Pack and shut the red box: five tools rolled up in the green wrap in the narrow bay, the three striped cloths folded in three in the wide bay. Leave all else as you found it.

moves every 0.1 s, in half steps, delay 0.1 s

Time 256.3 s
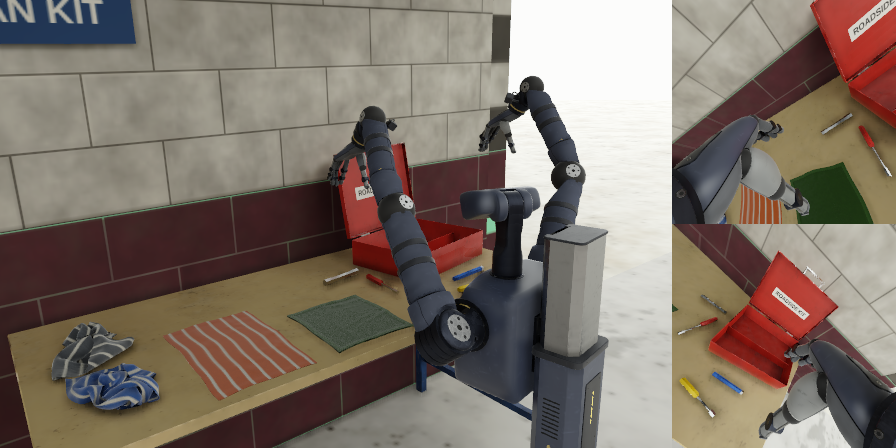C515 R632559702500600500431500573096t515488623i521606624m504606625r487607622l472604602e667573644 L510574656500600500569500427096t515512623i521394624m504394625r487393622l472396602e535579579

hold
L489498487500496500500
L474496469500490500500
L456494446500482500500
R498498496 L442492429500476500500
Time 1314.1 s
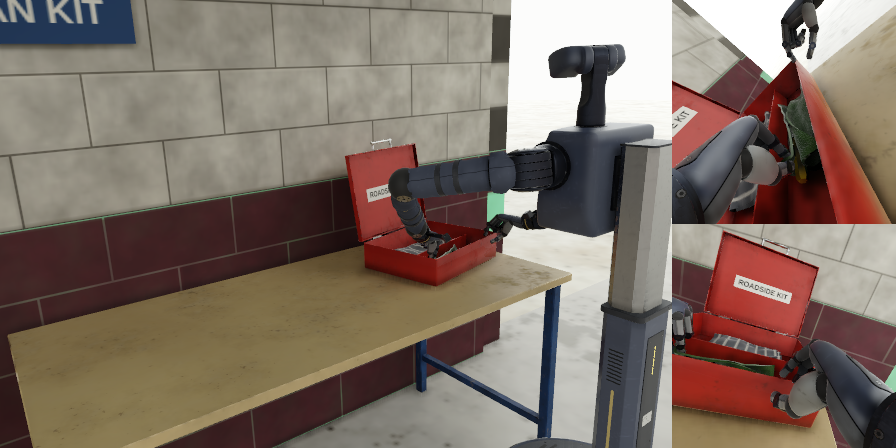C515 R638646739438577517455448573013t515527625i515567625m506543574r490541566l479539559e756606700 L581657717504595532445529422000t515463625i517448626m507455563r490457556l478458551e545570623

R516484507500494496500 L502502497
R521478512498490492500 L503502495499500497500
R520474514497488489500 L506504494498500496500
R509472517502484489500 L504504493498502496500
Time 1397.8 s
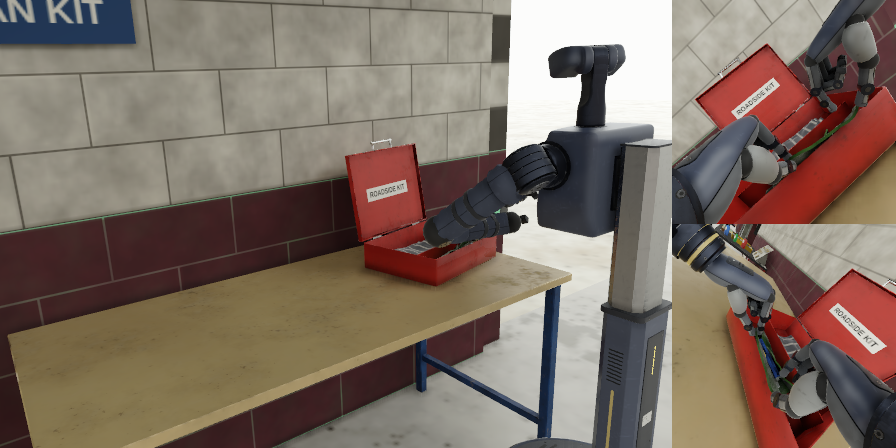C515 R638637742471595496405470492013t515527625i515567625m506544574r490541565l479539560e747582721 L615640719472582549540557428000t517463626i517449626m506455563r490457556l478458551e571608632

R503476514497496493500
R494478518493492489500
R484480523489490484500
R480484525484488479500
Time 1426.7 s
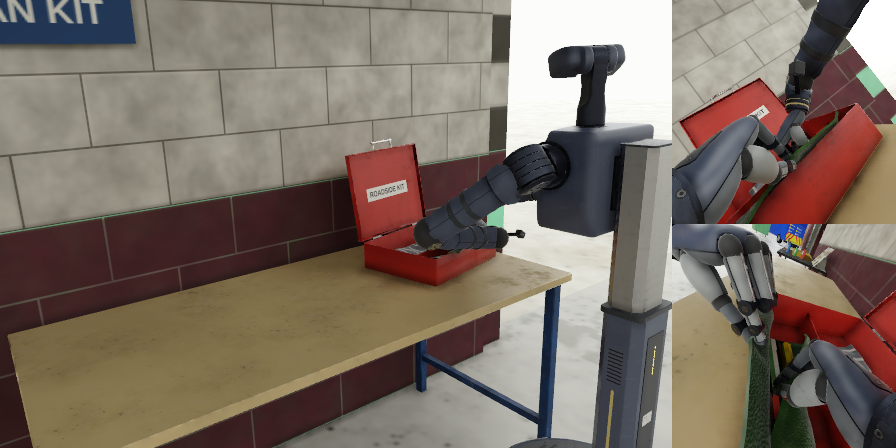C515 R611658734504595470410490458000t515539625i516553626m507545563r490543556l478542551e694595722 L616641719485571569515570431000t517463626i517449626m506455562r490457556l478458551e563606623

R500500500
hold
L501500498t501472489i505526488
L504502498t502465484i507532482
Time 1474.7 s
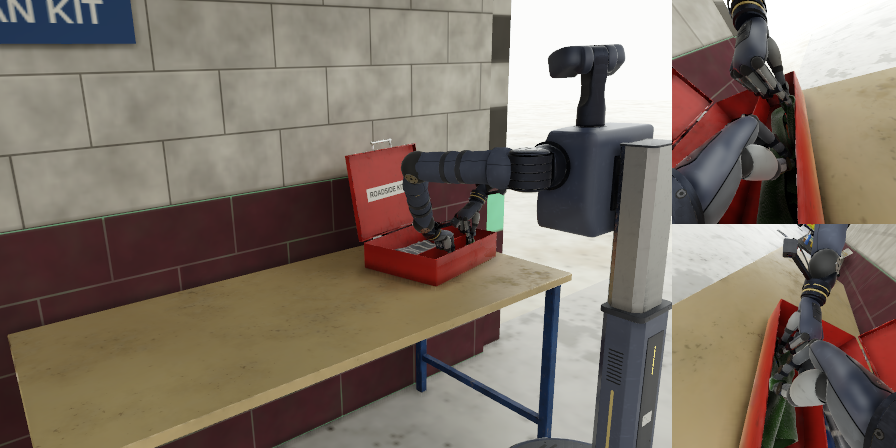C515 R618644733505599491414499449000t515541625i522555626m507545563r490543556l478542551e709586728 L599658718531595506456520412000t516459626i518446627m507455563r490457556l478458551e557561642

L505500496
hold
hold
hold
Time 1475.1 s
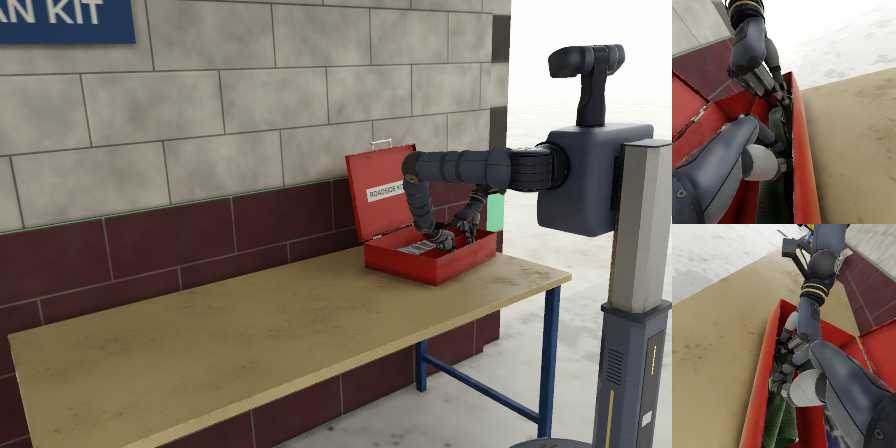C515 R618644733505599491414499449000t515541625i522555626m507545563r490543556l478542551e709586728 L599658718531595505456519413000t516459626i518446627m507455563r490457556l478458551e557561642

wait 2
Lt501483494i502518493m500500501r500501501l501501501
L501500498t500497497i499504497m500501506r500502504l501502504
Lt499509499i497490500m500502508r500501506l500501505
Lt498511499i496489499m500500506r500502508l500502507
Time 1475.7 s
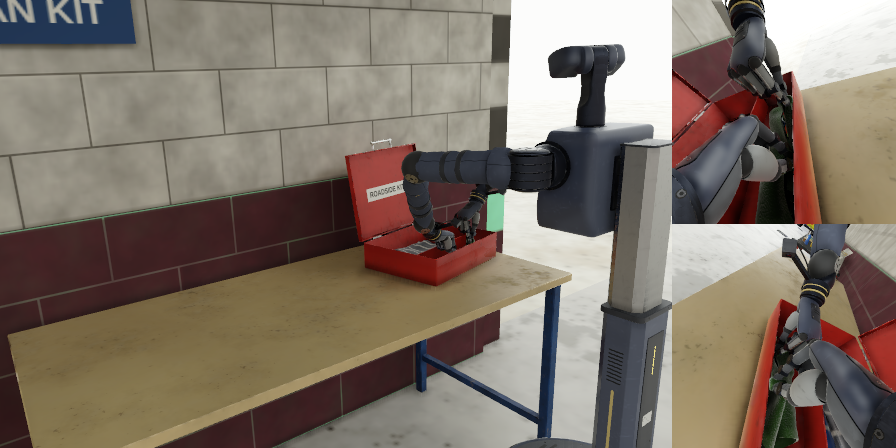C515 R618644733505599491414499449000t515541625i522555626m507545563r490543556l478542551e709586728 L599658718531595505456519412000t516460625i518444626m507456567r490459559l479460553e557561642

Lt499512500i497491499m500500506
Lt500505500i499496499m500500502
Li499500500m499500502r500500501
Li500501500
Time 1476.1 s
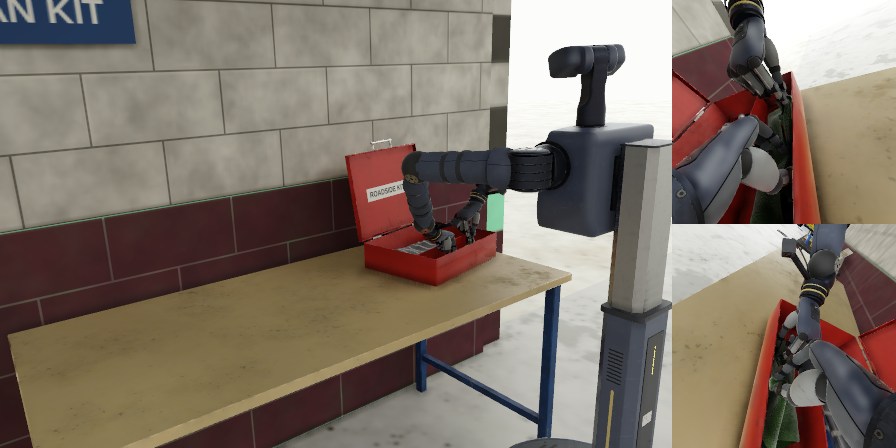C515 R618644733505599491414499449000t515541625i522555626m507545563r490543556l478542551e709586728 L600658718531595505456519413010t515471624i515435625m507457573r490460565l478461559e557561642

Lm500500501
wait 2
L500498500
L500494500
L498490499
L498488499
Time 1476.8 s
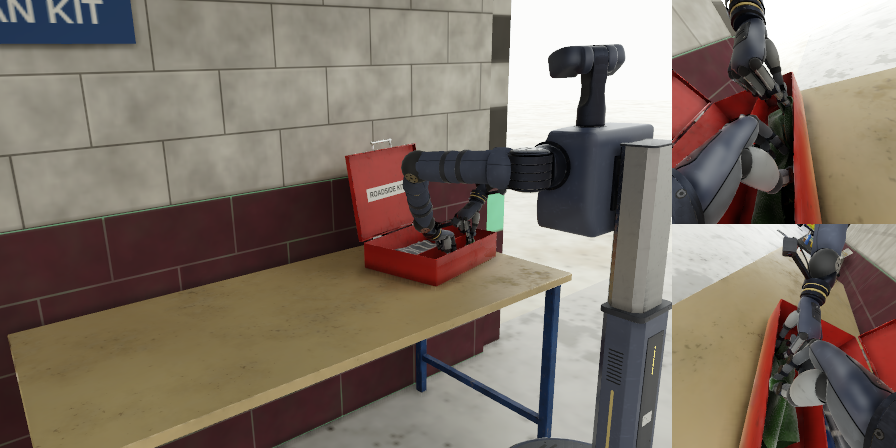C515 R618644733505599491414499449000t515541625i522555626m507545563r490543556l478542551e709586728 L599657718531595505456519413010t515471624i515436625m507457574r490460566l478461559e557561642

L499488497
L499488497
L497488501
L495488501
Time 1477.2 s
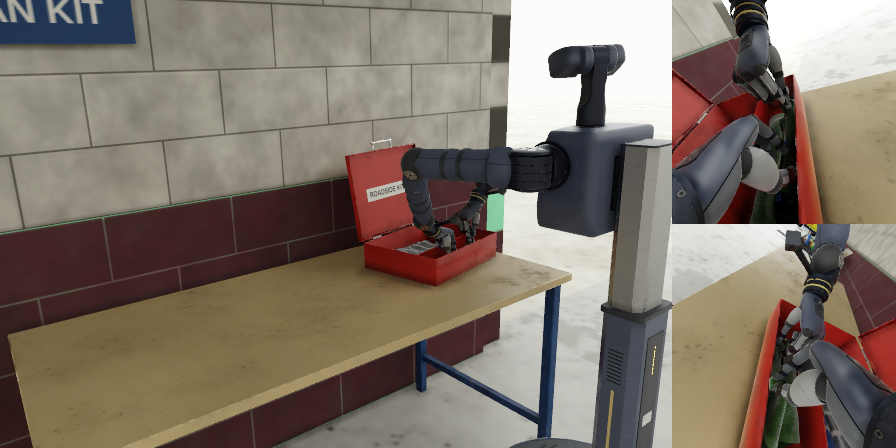C515 R618644733505599491414499449000t515541625i522555626m507545563r490543556l478542551e709586728 L599655718531595505456519412010t515471624i515436625m507457574r490460566l478461559e556559641

L496490500
L496490500
L495492501499500497500e495500497
L492492502499502497500e495504497
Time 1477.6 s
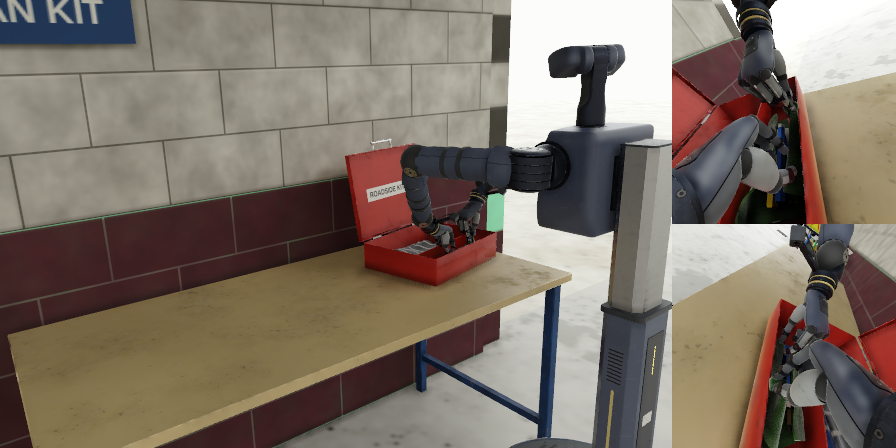C515 R618644733505599491414499449000t515541625i522555626m507545563r490543556l478542551e709586728 L598652718531595505456520413010t515471624i515436625m507457574r490460566l478461559e556557641

L489494503
L489494503
L492494502
L491494504499502497500
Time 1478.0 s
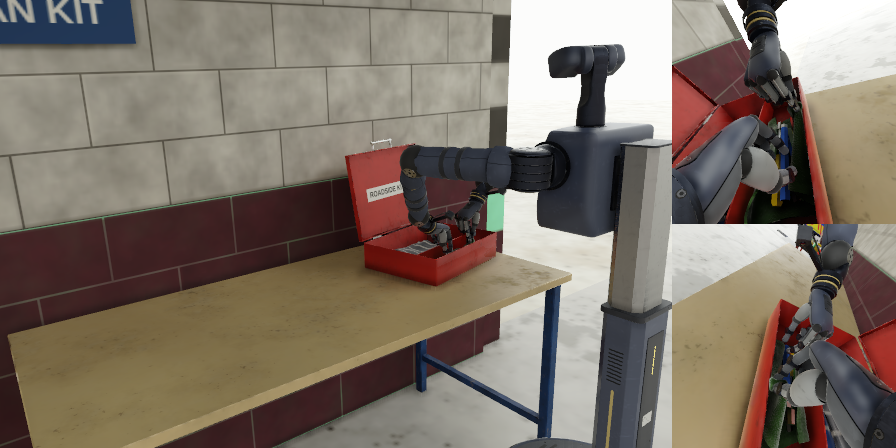C515 R618644733505599491414499449000t515541625i522555626m507545563r490543556l478542551e709586728 L596651719532594505455520413010t515471624i515436625m507457574r490460566l478461559e556557641

L491494504
L492494502
L492494502e495504497
L491494504498502499500e496506495
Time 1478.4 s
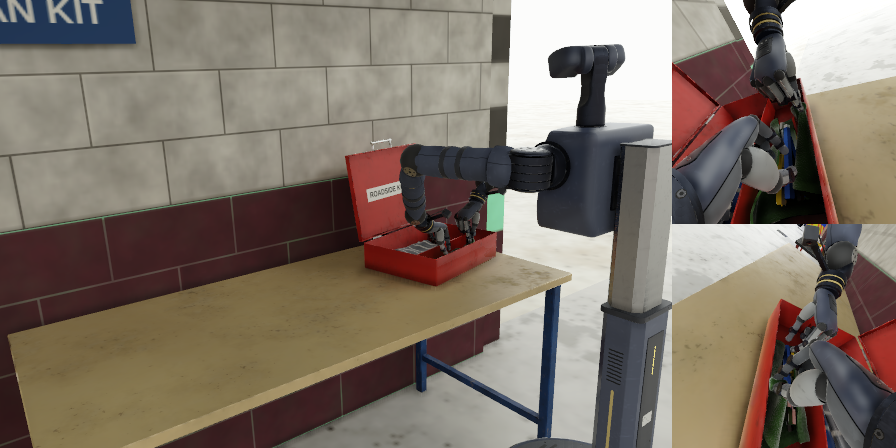C515 R618644733505599491414499449000t515541625i522555626m507545563r490543556l478542551e709586728 L594650719534594504455520413010t515471624i515436625m507457574r490460566l479461559e556556641

L491494504e498504499
L492496502
L495496501501500498500
hold
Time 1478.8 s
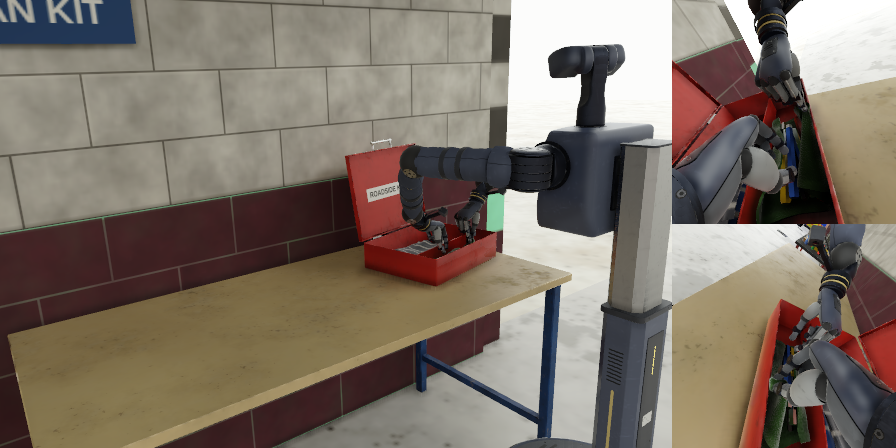C515 R618644733505599491414499449000t515541625i522555626m507545563r490543556l478542551e709586728 L592649720534594503454520413010t515471624i515436625m507457574r490460566l478461559e556557640

hold
hold
hold
hold
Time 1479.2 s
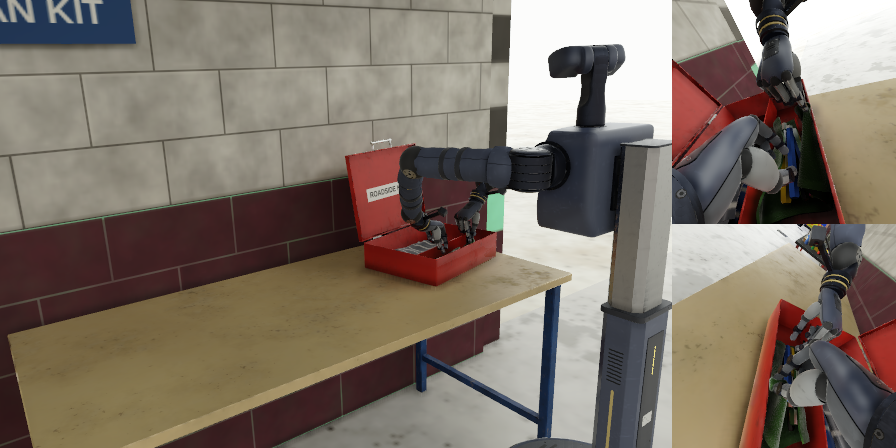C515 R618644733505599491414499449000t515541625i522555626m507545563r490543556l478542551e709586728 L592649720535594503454520414010t515471624i515436625m507457574r490460566l478461559e555557640

hold
hold
hold
hold
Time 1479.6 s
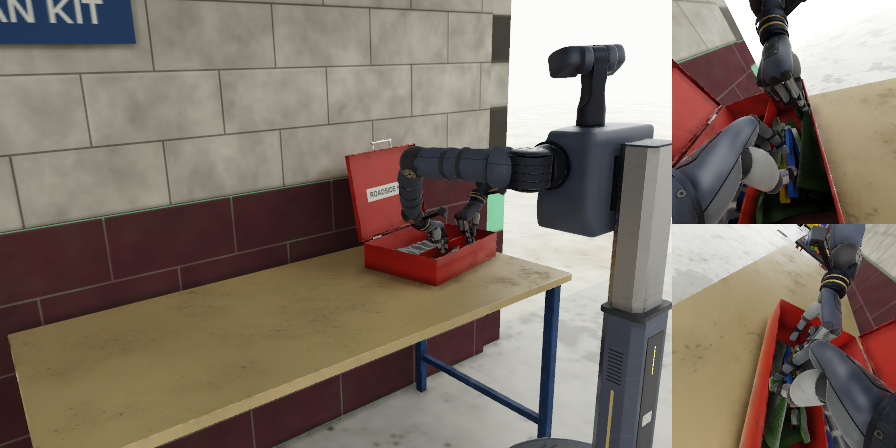C515 R618644733505599491414499449000t515541625i522555626m507545563r490543556l478542551e709586728 L592649720535594503454520414010t515471624i515436625m507457574r490460566l479461559e555558640

hold
hold
hold
hold
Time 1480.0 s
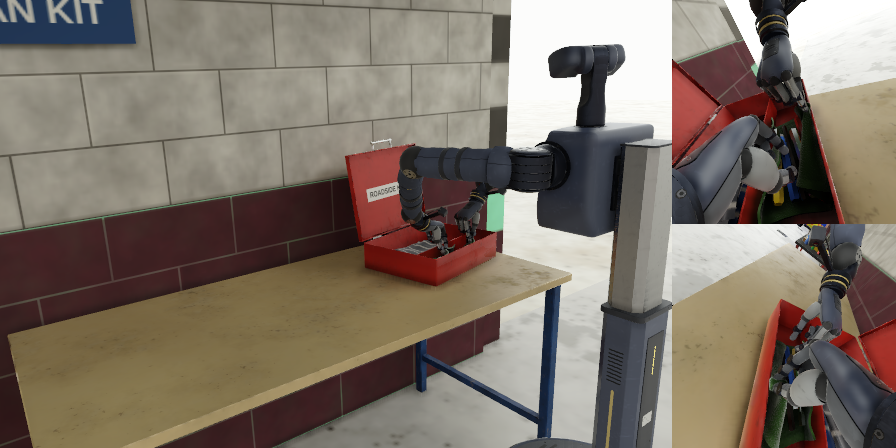C515 R618644733505599491414499449000t515541625i522555626m507545563r490543556l478542551e709586728 L592649720535594503454520414010t515471624i515436625m507457574r490460566l478461559e555558640

hold
hold
hold
L500500500t500501500i500499500
L501502503503494502500
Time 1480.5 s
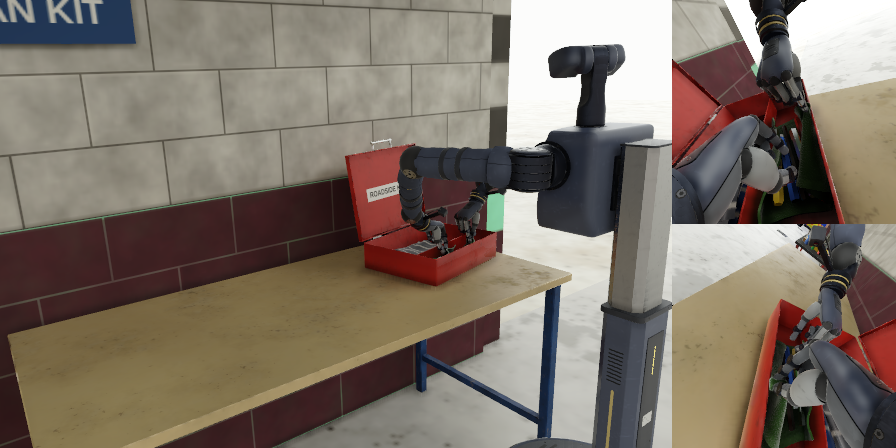C515 R618644733505599491414499449000t515541625i522555626m507545563r490543556l478542551e709586728 L592649720535594503454520414010t515471624i515436625m507457574r490460566l479461559e555557640

L501502505509488505500
L500502507510486506500
L500504507511486504500
L502504508511486504500
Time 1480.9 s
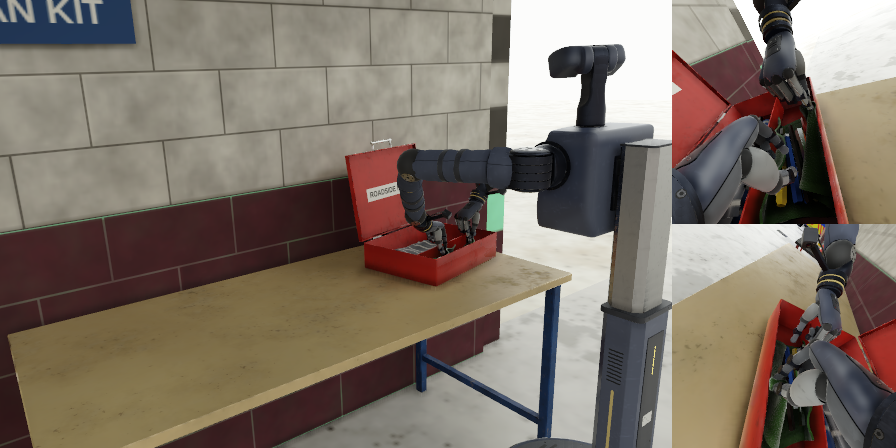C515 R618644733505599491414499449000t515541625i522555626m507545563r490543556l478542551e709586728 L592650722531594512461524411011t515472624i515435625m506457574r490460566l479461559e553559638

L500504507510486506500
L500502507512486507500
L503504507513486505500
L502504508511486504500
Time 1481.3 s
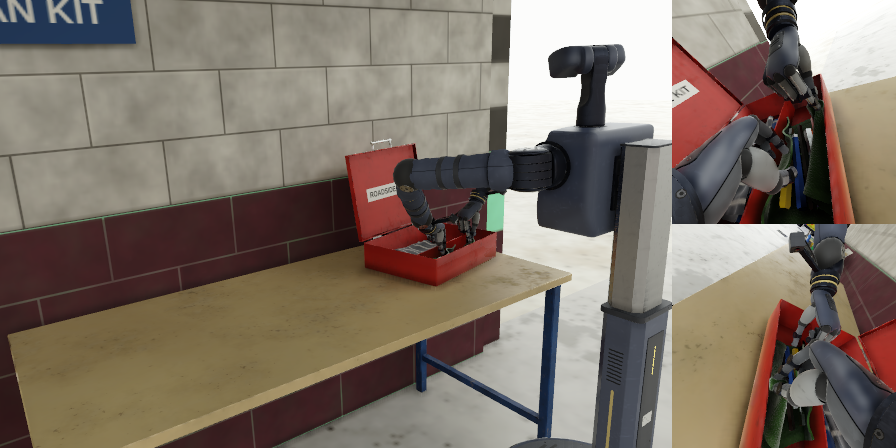C515 R618644733505599491414499449000t515541625i522555626m507545563r490543556l478542551e709586728 L592650724525594523469530410011t515472624i515435625m506457574r490460566l479461559e550565632

L502504508511486504500
L502504508510486506500
L500504507510486506500
L502504508513486505500
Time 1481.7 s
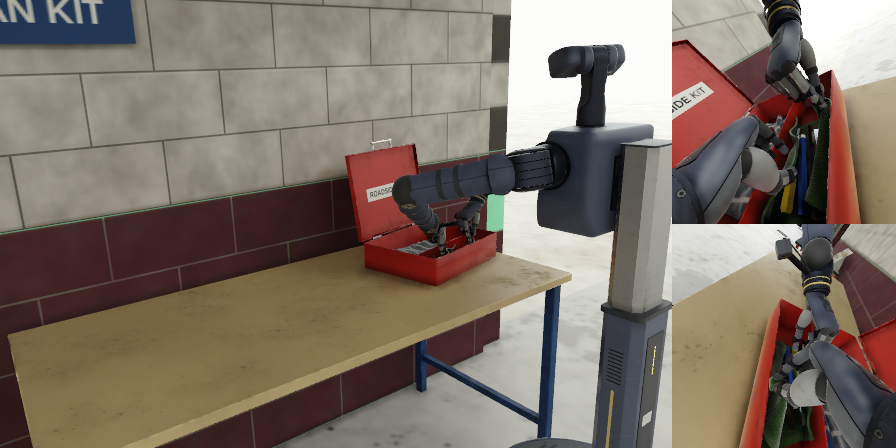C515 R618644733505599491414499449000t515541625i522555626m507545563r490543556l478542551e709586728 L592651726519593532477536409011t515472624i515435625m506457574r490460566l479461559e548576626

L500506507513486505500
L500504507510486506500
L502504508510486506500
L504506509511486504500
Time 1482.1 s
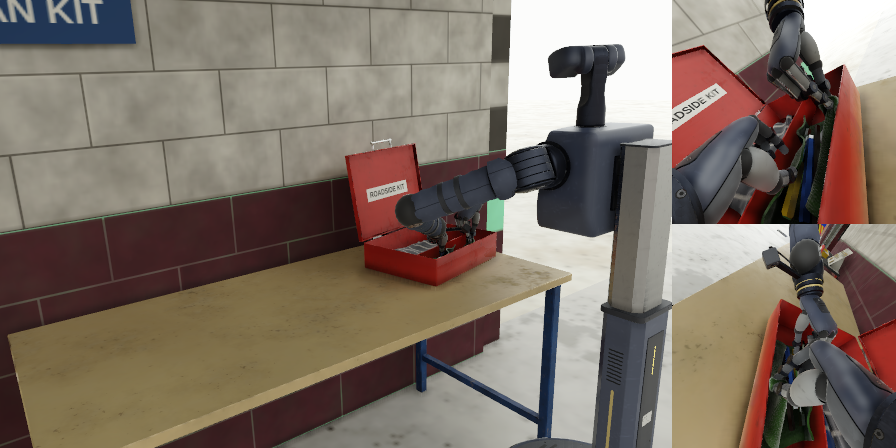C515 R618644733505599491414499449000t515541625i522555626m507545563r490543556l478542551e709586728 L591652729511590542485543411011t515472624i515435625m506457574r490460566l479461559e550589620

L503508507511488504500
L500508504507492504500
L500510504
L501510503
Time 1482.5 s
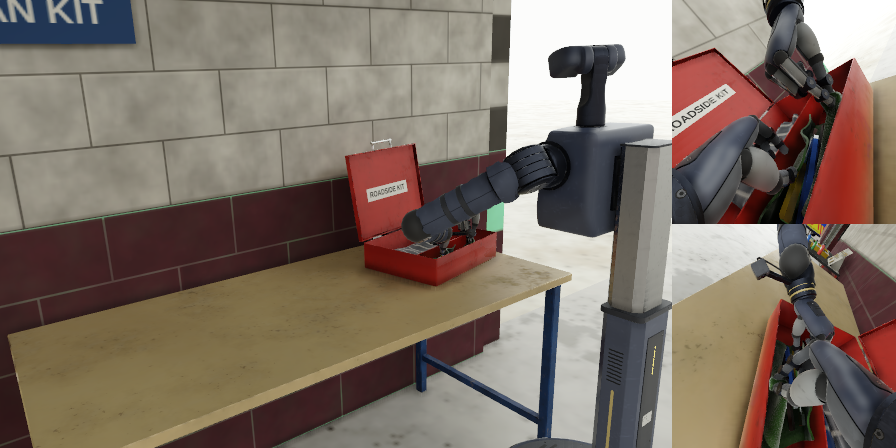C515 R618644733505599491414499449000t515541625i522555626m507545563r490543556l478542551e709586728 L591654730505588547490548413011t515472624i515435625m506457574r490460566l479461559e554599617

L501510503
L501510503
L503510502
L502510501
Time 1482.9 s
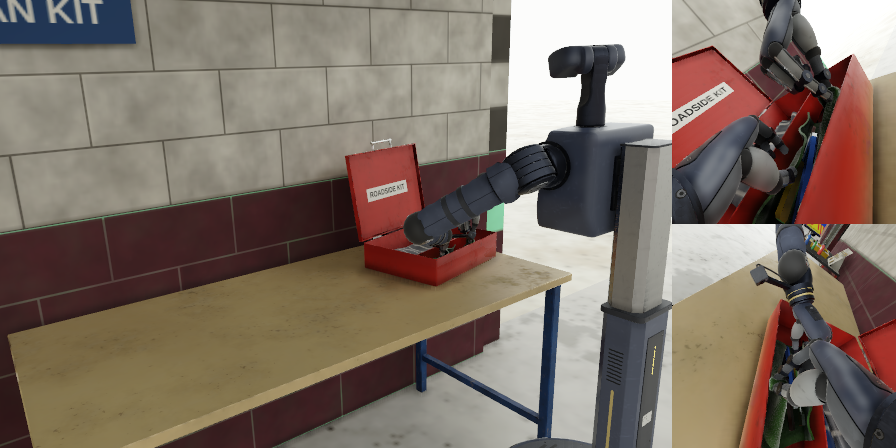C515 R618644733505599491414499449000t515541625i522555626m507545563r490543556l478542551e709586728 L591656731505588547490548413011t515472624i515435625m506457574r490460566l479461559e555601617

L499510502
L499510502
L501510503
L501512503
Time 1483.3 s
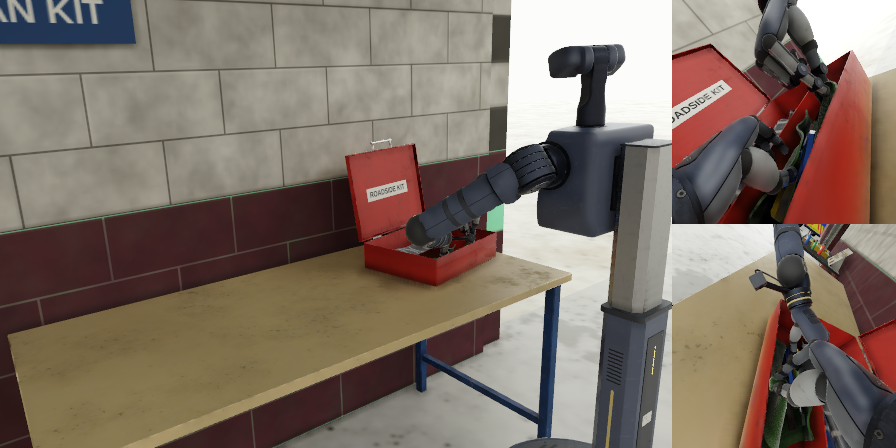C515 R618644733505599491414499449000t515541625i522555626m507545563r490543556l478542551e709586728 L591659732505588547490548413011t515472624i515435625m506457574r490460566l479461559e556602617

L501512503
L502510501
L500506504
L499504509
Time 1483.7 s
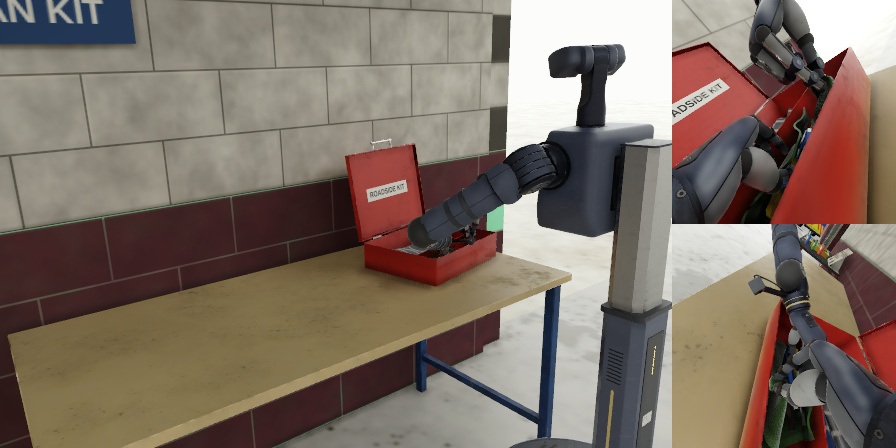C515 R618644733505599491414499449000t515541625i522555626m507545563r490543556l478542551e709586728 L591661732505588548490548413009t515470624i515435625m506457574r490460566l479461559e558604618

L500504512
L501502510t500503501
L501502510t500504501
L501500510
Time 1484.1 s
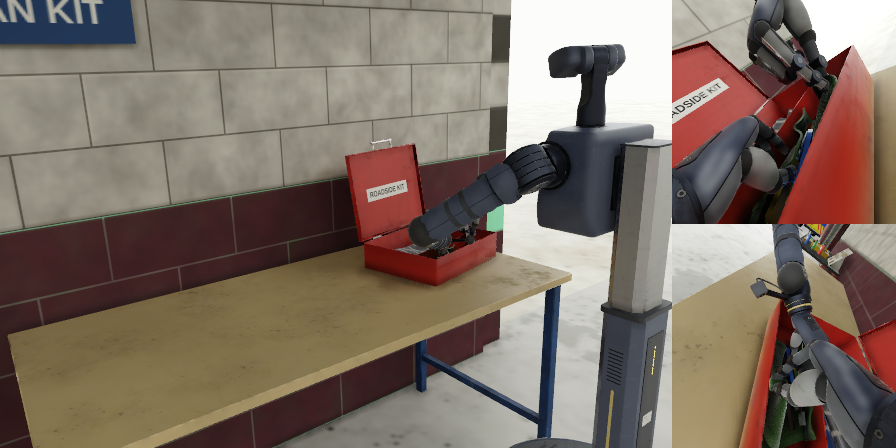C515 R618644733505599491414499449000t515541625i522555626m507545563r490543556l478542551e709586728 L591661734505588548490548413009t515470624i515435625m506457574r490460566l479461559e559604620

L501500510t501504501
L501498510
L501498510t501503500
L501496510
